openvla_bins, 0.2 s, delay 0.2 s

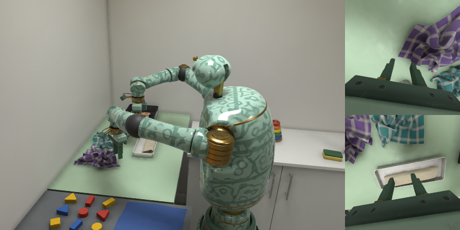R -184 40 1667, -3 91 41, 5 -41 91, 44. L -267 190 1508, -4 92 40, -57 -35 74, 41. Base. Camera 857, 3 -91 -40

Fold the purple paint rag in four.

128 128 128 128 128 128 103 127 131 131 130 130 128 68 128 128 128
